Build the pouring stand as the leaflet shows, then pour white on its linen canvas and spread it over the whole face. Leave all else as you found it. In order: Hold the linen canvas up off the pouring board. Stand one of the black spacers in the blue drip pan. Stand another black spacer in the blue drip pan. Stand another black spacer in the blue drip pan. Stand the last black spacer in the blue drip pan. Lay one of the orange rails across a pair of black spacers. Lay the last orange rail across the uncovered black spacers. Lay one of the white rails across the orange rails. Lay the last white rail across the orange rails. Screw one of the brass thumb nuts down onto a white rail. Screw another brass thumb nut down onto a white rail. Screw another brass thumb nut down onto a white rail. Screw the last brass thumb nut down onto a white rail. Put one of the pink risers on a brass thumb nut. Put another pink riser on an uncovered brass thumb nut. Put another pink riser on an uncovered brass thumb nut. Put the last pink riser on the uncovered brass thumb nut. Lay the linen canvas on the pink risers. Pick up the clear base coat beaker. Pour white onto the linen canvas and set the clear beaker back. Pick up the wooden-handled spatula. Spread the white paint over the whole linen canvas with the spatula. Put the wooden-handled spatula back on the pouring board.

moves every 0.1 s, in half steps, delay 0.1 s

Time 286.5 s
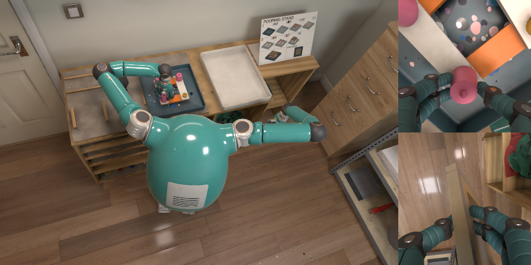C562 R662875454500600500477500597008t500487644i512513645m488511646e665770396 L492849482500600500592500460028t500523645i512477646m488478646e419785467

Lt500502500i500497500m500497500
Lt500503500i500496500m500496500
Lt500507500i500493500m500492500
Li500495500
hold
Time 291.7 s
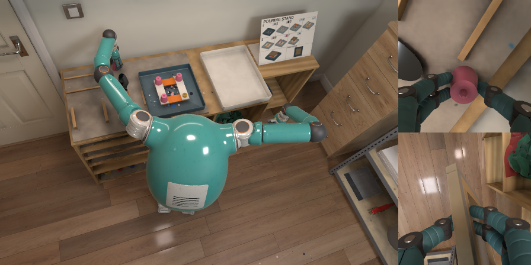C562 R662875454500600500477500597008t500487644i512513645m488511646e665770396 L414859541500600500426500567030t500524646i512476647m488477647e419792468

Lt500486495i500510497m500508497
L500496500
L504476499t500488496i500510497m500509497
L511450496
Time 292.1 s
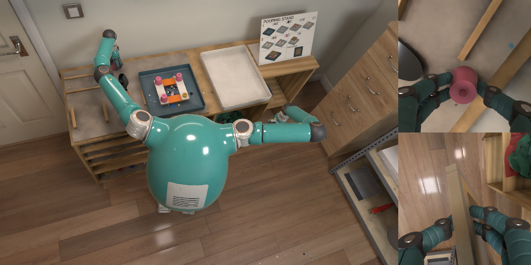C562 R661875454500600500477500597008t500487644i512513645m488511646e665770396 L414859541500600500426500567028t500522645i512477647m488478646e419791468

L532420488
L554402479
L577404471
L595424464t500487496i500511497m500510497
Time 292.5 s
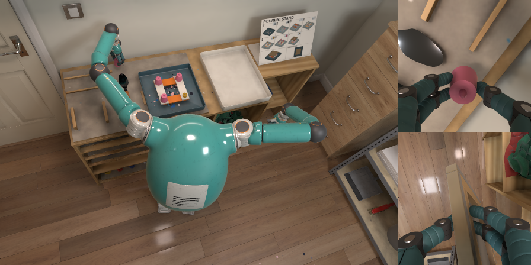C562 R661875454500600500477500597008t500487644i512513645m488511646e665770396 L421843539500600500426500567028t500522645i512477647m488478646e416783464

L611456460t500486495i500513496m500511496
L620480457t500484494i500514496m500513496e500482496
L626494454e511484507
L627500452
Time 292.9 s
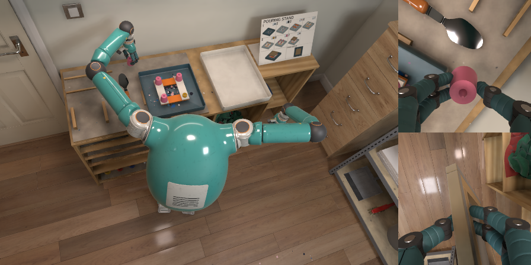C562 R661875454500600500477500597008t500487644i512513645m488511646e665770396 L443832531500600500426499567027t500522645i512477646m488478646e414777462

L627502452
L626502454
L626498454
L626498454
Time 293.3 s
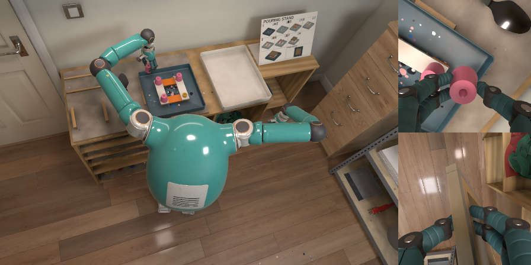C562 R661875454500600500477500597008t500487644i512513645m488511646e665769396 L471832520500600500426500567027t500522645i512477646m488478646e420776466

L626500454
L628500454e571494540
L625500453e578488537
L623504453e584496535
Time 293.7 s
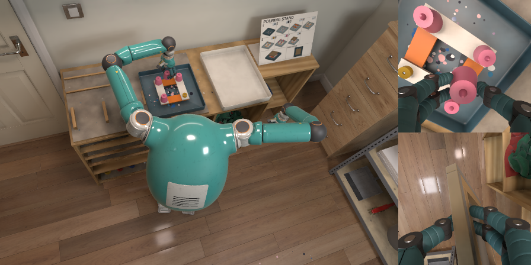C562 R661875454500600500477500597008t500487644i512513645m488511646e665769396 L498832511500600500426500567027t500522645i512477646m488478646e433775475

L614524457
L599548462
L570552476
L542544486
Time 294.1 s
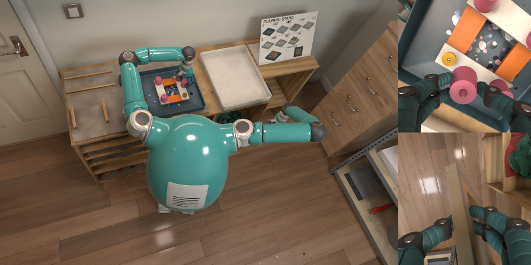C562 R662875454500600500477500597008t500487644i512513645m488511646e665769396 L522837501500600500426500567027t500522645i512477646m488478646e451777481

L519526493
hold
hold
hold
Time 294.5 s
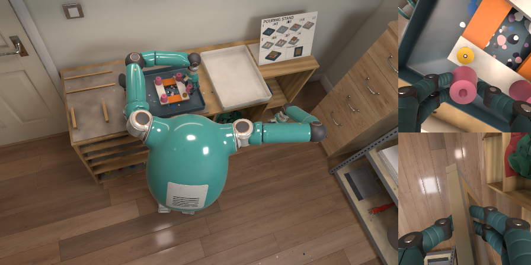C562 R661875454500600500477500597008t500487644i512513645m488511646e665769396 L528843499500600500426500567027t500522645i512477646m488478646e455780483

L489504489
L480506480
L473508474
L472508472
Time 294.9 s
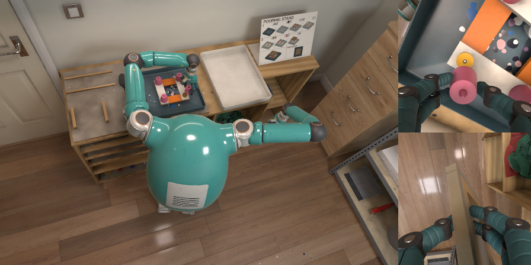C562 R662875454500600500477500597008t500487644i512513645m488511646e665769396 L526844497500600500426500567027t500522645i512477646m488478646e453781482

L481514479500498500500
L490520491
L497520497
L499516498
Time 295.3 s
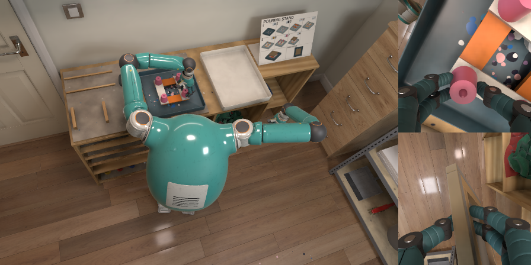C562 R661875454500600500477500597008t500487644i512513645m488511646e665769396 L522847493500600500425500566027t500522645i512477646m488478646e448782481

L500510500
L500504500
hold
hold
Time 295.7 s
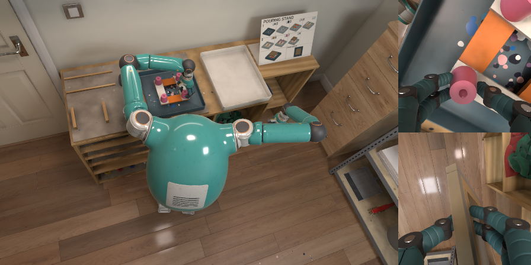C562 R662875454500600500477500597008t500487644i512513645m488511646e665769396 L522849493500600500425500566027t500522645i512477646m488478646e448783481

hold
Lt500488497i500510497m500509498
Lt500496499i500504499m500503499
Lt500501500i500499500m500499500
Lt500502500i500498500m500498500
Lt500503500i500497500m500497500
Lt500504500i500496500m500496500
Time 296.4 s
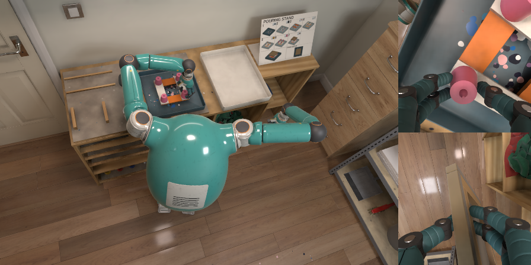C562 R662875454500600500477500597008t500487644i512513645m488511646e665769396 L522849493500600500425500566032t500525645i512476647m488476646e448783481

Lt500507500i500493500m500493500
Li500495500
hold
hold
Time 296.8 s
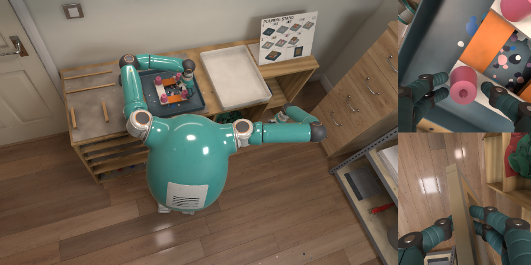C562 R661875454500600500477500597008t500487644i512513645m488511646e665769396 L522849493500600500425500566044t500531646i512470647m488470646e448783481

L500496500
L498476501
L490452502
L467426502
L437414503500502500500
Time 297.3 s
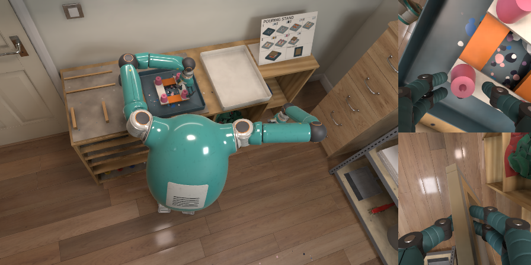C562 R662875454500600500477500597008t500487644i512513645m488511646e665769396 L521844493500600500425500566046t500532646i512469647m488469646e447780481

L407430503500506500500
L384456505500510500500
L374482505498512501500e396488439
L371494504498512501500e401490431
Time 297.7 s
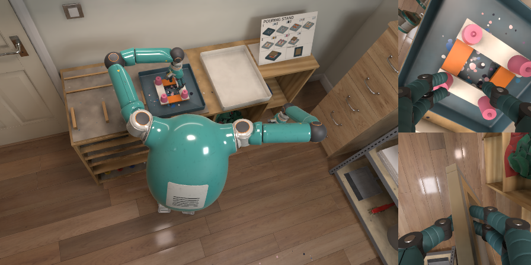C562 R662875454500600500477500597008t500487644i512513645m488511646e665769396 L503830494501600500428500569046t500532646i512469647m488469646e431773473

L375500504501512502500
L382500504501510502500
L407502503498506501500
L437500503500504500500
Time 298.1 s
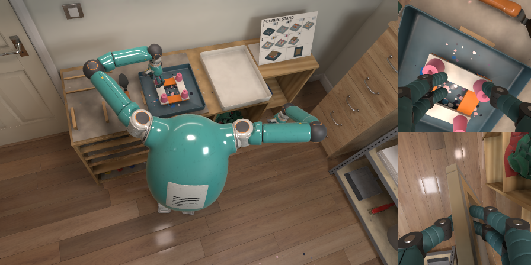C562 R661875454500600500477500597008t500487644i512513645m488511646e665769396 L476829495500600500434500575046t500532646i512469647m488469646e411772458

L470500501
L492500501
hold
hold
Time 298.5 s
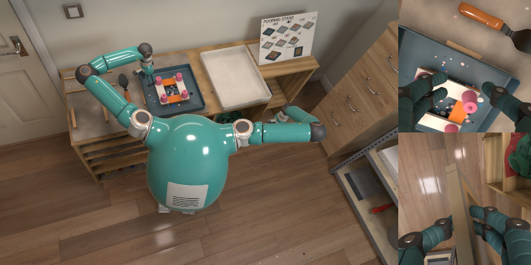C562 R662875454500600500477500597008t500487644i512513645m488511646e665769396 L467829495501600500435500576046t500532646i512469647m488469646e406772452

L500500500
hold
B497499503
B488498511
B474495522
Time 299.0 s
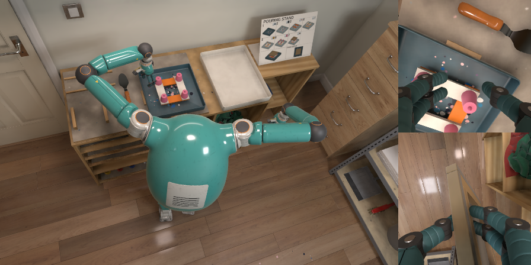C562 R661875454500600500477500597008t500487644i512513645m488511646e665769396 L467829495500600500435500576046t500532646i512469647m488469646e406772451

B461493534
B450491543
B443489550
B440487553
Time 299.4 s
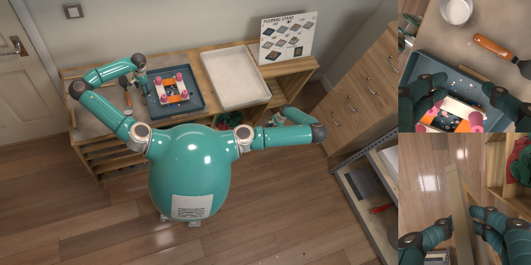C562 R657875451500600500468500595008t500487644i512513645m488511646e665769394 L460829474500600500428500570046t500532646i512469647m488469646e403772425

B439487554
B441488552
B447489547
B455491540
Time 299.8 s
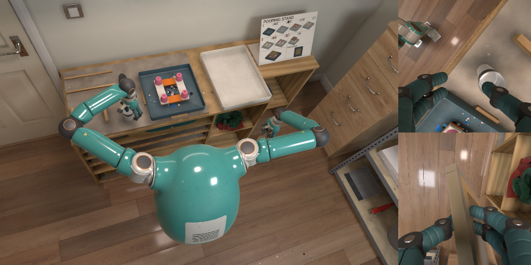C562 R650875445500600500453500588008t500487644i512513645m488511646e667769390 L452829436500600501418500558046t500532646i512469647m488469646e403772379

B466494530
B479497519
hold
hold
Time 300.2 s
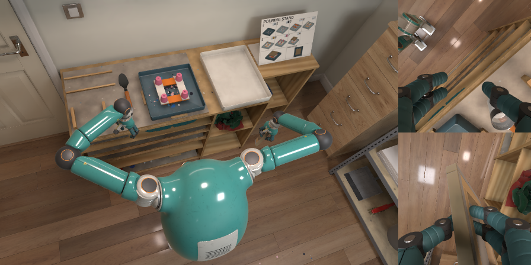C562 R646875440500600500445500583008t500487644i512513645m488511646e669769387 L450829412500600501413500549046t500532646i512469647m488469646e407772351

hold
hold
hold
hold
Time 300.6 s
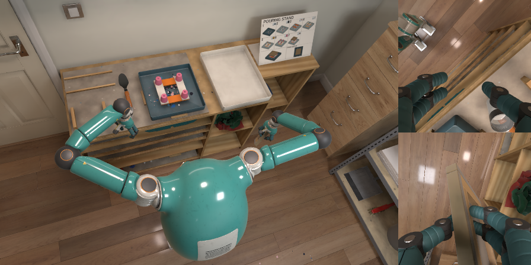C562 R646875441500600500445500583008t500487644i512513645m488511646e669769388 L449829413500600500413500549046t500532646i512469647m488469646e407772352

hold
R498498501
R492488501
R482472503
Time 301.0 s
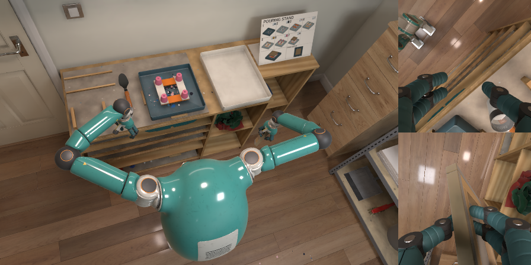C562 R646875441500600500445500583008t500487644i512513645m488511646e669769388 L450829413500600500413500549046t500532646i512469647m488469646e407772351

R464448507
R444426510
R428406514
R418398514
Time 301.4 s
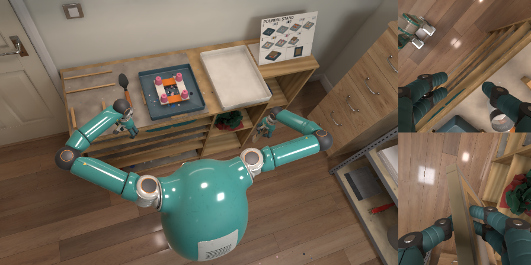C562 R638865442500600500445500583008t500487644i512513645m488511646e669769385 L450829413500600500413500549046t500532646i512469647m488469646e407772351

R410396517
R406400518500498500500
R403406520506492498500
R396410524513484495500
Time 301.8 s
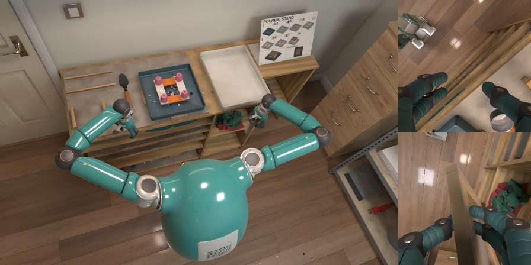C562 R620843446500600501445500583008t500487644i512513645m488511645e667767391 L450829413500600500413500549046t500532646i512469647m488469646e407772351

R394418530523470487500
R391424535533454479500e442468580
R389434540541442472500e427460583
R390442542546436463500e412460585
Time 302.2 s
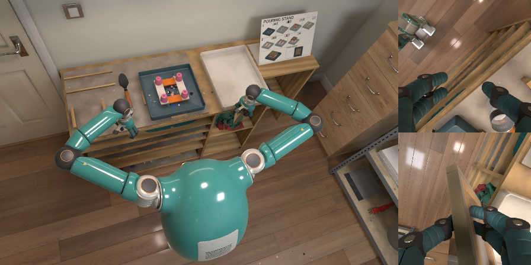C562 R597825453507598517427494569008t500487644i512513645m488511646e658763406 L450829413500600500413500549046t500532646i512469647m488469646e407772351

R393458540545436455500
R396468542544438447500
R401478538542442441500
R402486535540446436500
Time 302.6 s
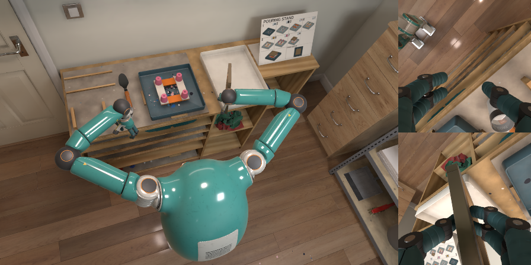C562 R575815463521582553404507527007t500488643i512513646m488510645e636755425 L450829413500600500413500549046t500532646i512469647m488469646e407772351

R401496533538454430500e341488554
R399506532536460425500e317476531
R395516529534466421500e308488513
R391526528533472419500e305518499
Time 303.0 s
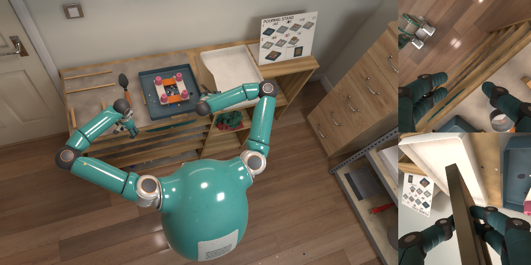C562 R554813471531550581414552501007t500488643i512513646m488510645e602751436 L450829413500600500413500549046t500532646i512469647m488469646e407772351

R387546528532480420500i500482492m500490496
R384560527529486423500
R394568519522494438500e339586454
R413562514515498456500e376580451
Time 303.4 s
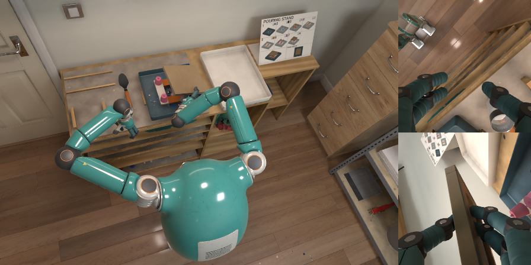C562 R530820477535509593458591507006t500488643i512514646m488509644e561762433 L450829413500600500413500549046t500532646i512469647m488469646e407772351

R442548509511500472500e425566464
R468532506505500485500
R487516505
R496508501
